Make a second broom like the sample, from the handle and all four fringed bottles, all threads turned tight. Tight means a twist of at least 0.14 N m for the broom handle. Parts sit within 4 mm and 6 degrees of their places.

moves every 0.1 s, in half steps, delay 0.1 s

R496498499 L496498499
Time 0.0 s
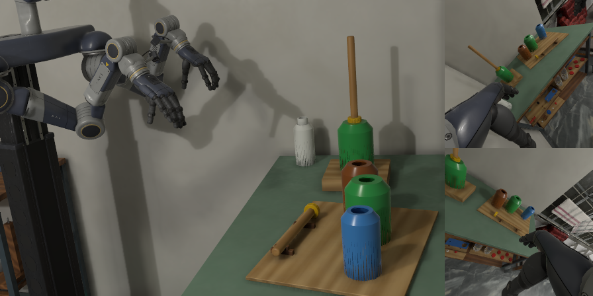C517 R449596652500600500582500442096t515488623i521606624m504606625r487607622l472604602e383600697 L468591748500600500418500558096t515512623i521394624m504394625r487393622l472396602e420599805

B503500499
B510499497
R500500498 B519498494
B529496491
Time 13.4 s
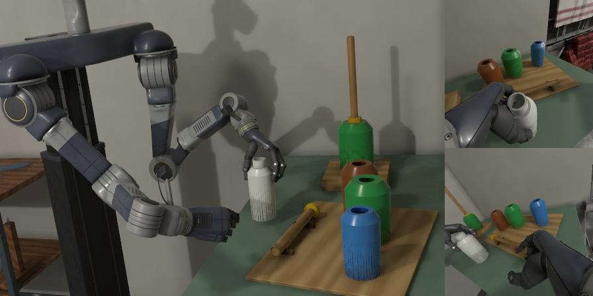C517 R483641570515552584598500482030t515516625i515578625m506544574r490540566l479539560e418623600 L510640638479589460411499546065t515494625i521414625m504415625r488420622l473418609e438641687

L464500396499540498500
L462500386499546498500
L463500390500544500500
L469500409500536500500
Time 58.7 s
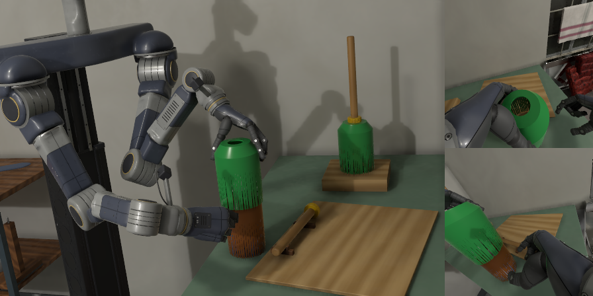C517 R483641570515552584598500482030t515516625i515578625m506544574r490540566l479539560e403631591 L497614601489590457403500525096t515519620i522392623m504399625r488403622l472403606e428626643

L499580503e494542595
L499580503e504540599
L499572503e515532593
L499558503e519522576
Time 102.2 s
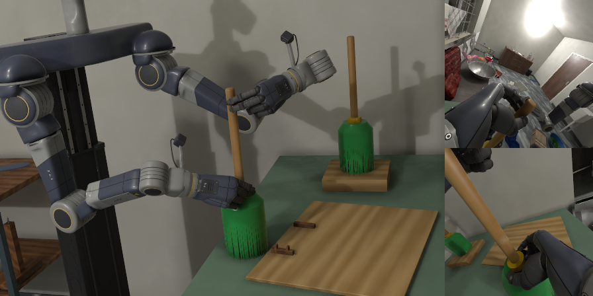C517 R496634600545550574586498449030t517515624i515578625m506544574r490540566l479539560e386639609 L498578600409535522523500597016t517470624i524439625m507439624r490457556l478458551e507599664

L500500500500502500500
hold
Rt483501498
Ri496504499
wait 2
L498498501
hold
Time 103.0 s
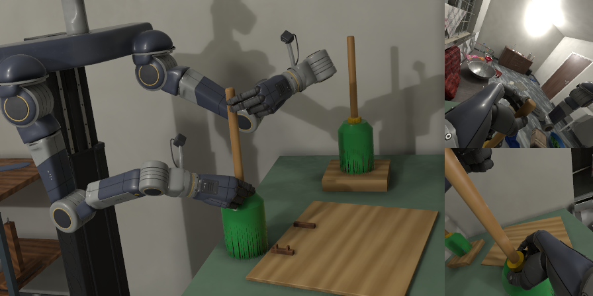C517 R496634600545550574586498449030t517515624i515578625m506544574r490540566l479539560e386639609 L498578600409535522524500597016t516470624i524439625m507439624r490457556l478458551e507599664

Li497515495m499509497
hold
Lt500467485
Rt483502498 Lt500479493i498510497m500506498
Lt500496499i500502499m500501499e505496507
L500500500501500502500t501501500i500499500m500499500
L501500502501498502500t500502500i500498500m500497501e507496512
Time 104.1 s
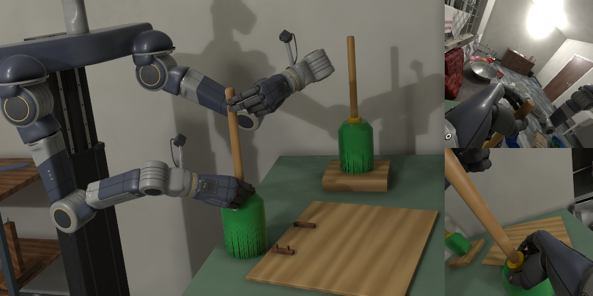C517 R496634600545550574586498449030t517516624i515578625m506544574r490540566l479539560e386639609 L497578600408534516518500598025t516475625i524434625m506435625r490458556l478459551e509600669

L499500509500444500500l501501504e475556574
L499500509500452500500r500500503l501502504
Ri497503500 L500500504501468502500r500500502l501501504
L500500500501484502500r500500502l500500504
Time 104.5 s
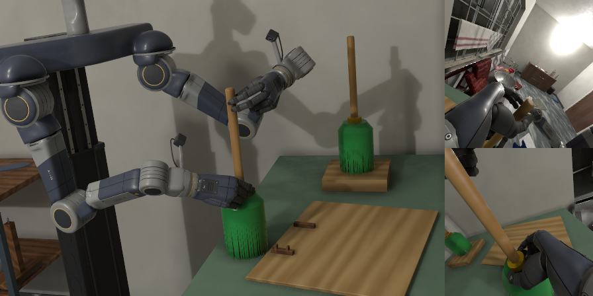C517 R496633600545550574586498449030t517516624i515578625m506544574r490540566l479539560e386639609 L497578601408534480479500598030t515476625i524431625m506431625r490460562l479461556e503612685

L502500499500496500500r500500502
Ri497503501 Lr500500502
Lr500500502
Lt500494500i500505500m500504501
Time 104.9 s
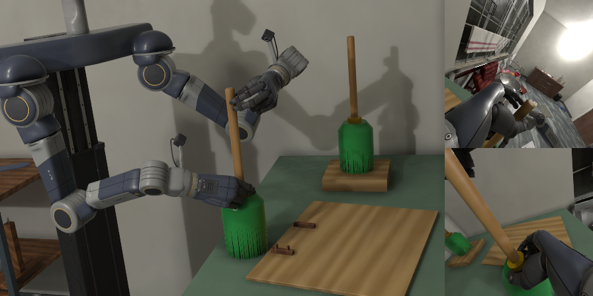C517 R496633600545550574586498449030t517516624i515578626m506544574r490540566l479539560e386639609 L498577601409534476475500597030t515476625i524431625m506431625r490460565l478461559e503612685

Ri497503500 L501502497500502500500
L501502497500504500500t500494500i500505500m500505500
Ri497503499 L501500497i499505500m500506500
Rt484502499 L501500497500502500500t500500499i499501500m500506500
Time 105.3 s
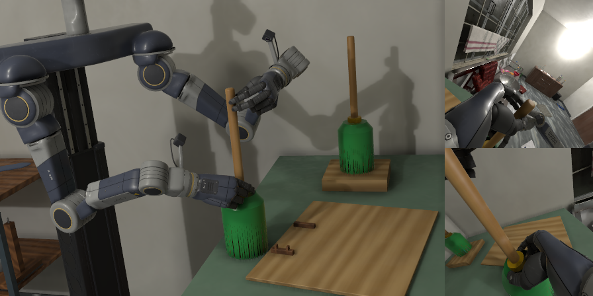C517 R496633600545550574586498448030t517516624i515578626m506544574r490540566l479539560e386639609 L498578601409534478477500597021t515471625i524436626m506435626r490460566l478461560e503612685

L501500497500504500500t500494498i499502499m500502499
Lt502481494i499507497m500506496r500500498l501500498
Rt483501498 L500500500500502500500t503470489i498513496m500511494r500500497
L501500497500508500500t504466486i498515495m499514493r500500497l501500497
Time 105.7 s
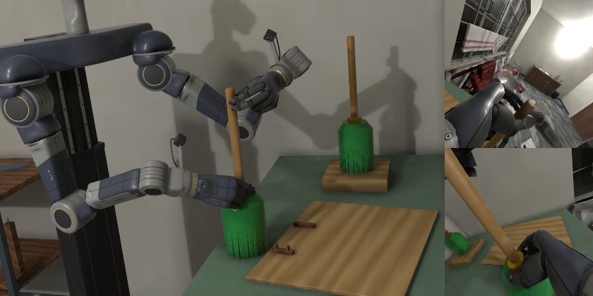C517 R496633600545550574586499449030t517516625i515578625m506544574r490540566l479539560e386639608 L498578601408534480479500598018t515471624i523437625m506437625r490460565l478461559e503611684

L502500495500520500500r500500497
L502500493500530500500i498516494r500500497l501500498
Rt484500498 L501502491500534500500r500500497l500500498
L501502491500534500500i498515495m500512495r500500497l500500498
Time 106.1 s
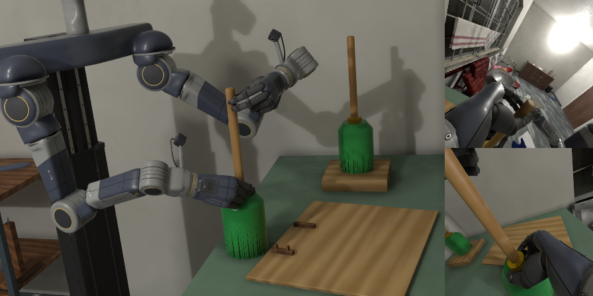C517 R496633600545550574586499449030t517516625i515578625m506544574r490540566l479539560e386639608 L498578600406534495495500600016t516470625i523438625m505439624r490460561l479461556e507605677

L502500493500534500500
L500500496500532500500t502466485i498513495m500510497r500499498l500499498
Ri497502500 L500500496502522499500
L499500496502512499500e506480489
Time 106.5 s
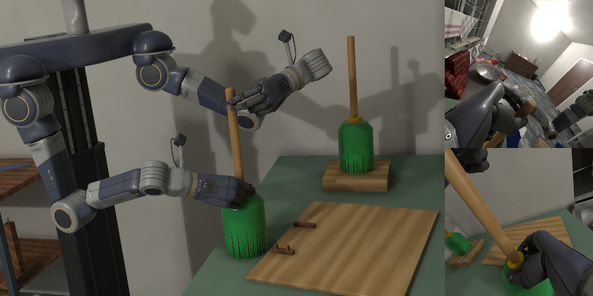C517 R496634600545550574586498449030t517516625i515578625m506544574r490540566l479539560e386639608 L498578600407534515516501599016t517470625i524438625m505440623r490460559l479460554e509600670

Ri496502500 L497500499500506500500t501466485i498514495r500499498l500499498
Rt484500498 L500500500500504500500e505488502
hold
Lr499498499
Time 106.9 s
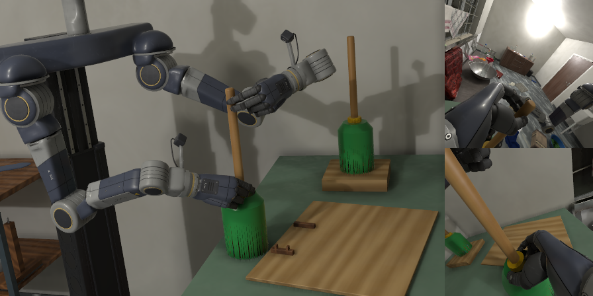C517 R496633600545550574586498449030t517516625i515578625m506544574r490540566l479539560e386639609 L498578600408534520522500598016t517470625i524438625m505440623r490459556l478459551e510596669

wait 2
Lt500479493i499509497m500506498
Lt500496499i500502500m500501500r500501500
Lt500501500i500499500m500499500
L497500499t500502500i500498500m500497500
Ri497503500 Lt500503499i500497499m500496500
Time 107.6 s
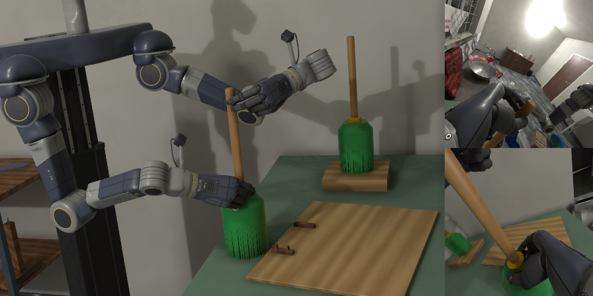C517 R496633600545550574586498448030t517515624i515577625m506544574r490540566l479539560e386639609 L498578600408534520522500598018t516472625i524437625m505439624r490458556l478459551e510596669

Rt484501498 Lt500506500i500494500m500493501r500500502l500501501
Lt499505499m500494501r500500504
Lt499502500i500497501m501497501r500501503l501502505
Lt499499500m501499501r500501506l501501504
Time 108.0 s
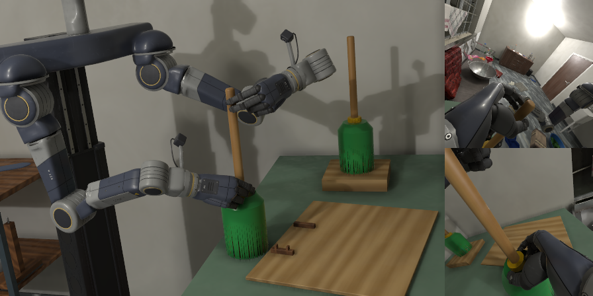C517 R496633600545550574586498448030t517516624i515578625m506544574r490540566l479539560e386639609 L498578600408534521522500597031t516477624i524431625m505432624r490458559l478460552e510596669

hold
Ll500500502
Lr500500502
Lr500500502l500500502
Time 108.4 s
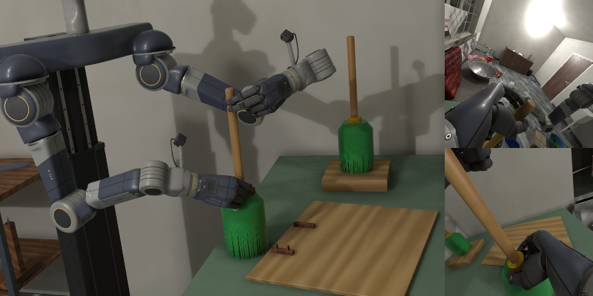C517 R496633600545550574586498448030t517516624i515578625m506544574r490540566l479539560e386639609 L498578600408534521522500597030t515476625i524431626m506431625r490459564l478461557e510596669

Lr500500502
Ll501500502
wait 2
Rt484494499i497509500 Lt500506500i500494500m500493500l500500501
R496532501498496507500t484492499i497511500 L500500500500498500500t500514500i500485500m500485500
Rt484491498i497512499 L500500500500496500500t500519500i500481500m500481500
R496530501496496506500t483490498i496512499
